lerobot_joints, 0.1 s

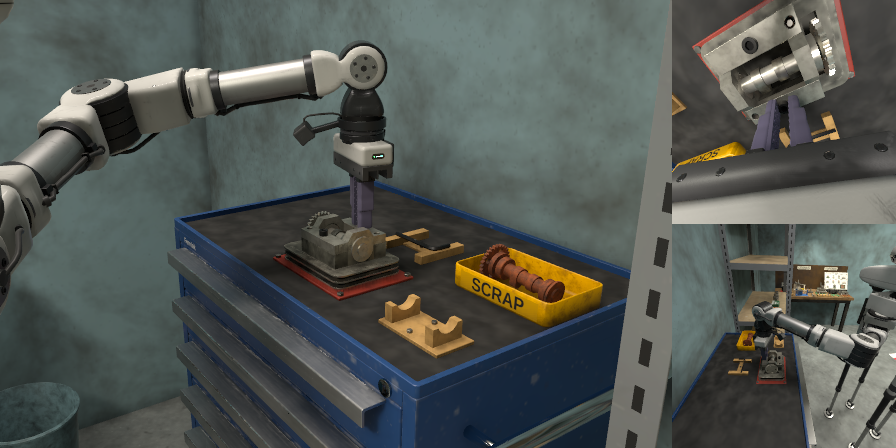R joints -31 103 82 84 78 98 -19, 792 -121 1037, 0 0 -100, 58 82 0, 12. Torso joints 634. Base. Camera -35 -618 1357, 79 52 -32, 55 -84 -1
{"j1.pos": -30.9, "j2.pos": 102.8, "j3.pos": 82.5, "j4.pos": 83.9, "j5.pos": 77.8, "j6.pos": 98.4, "j7.pos": -19.4, "grip.pos": 11, "t1.pos": 633.9, "forward.pos": 0.0, "left.pos": 0.0, "turn_left.pos": 0.0}

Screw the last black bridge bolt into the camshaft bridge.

{"j1.pos": -30.6, "j2.pos": 101.5, "j3.pos": 81.0, "j4.pos": 83.9, "j5.pos": 79.2, "j6.pos": 99.8, "j7.pos": 10.2, "grip.pos": 0, "t1.pos": 634.0, "forward.pos": 0.0, "left.pos": 0.1, "turn_left.pos": 0.0}
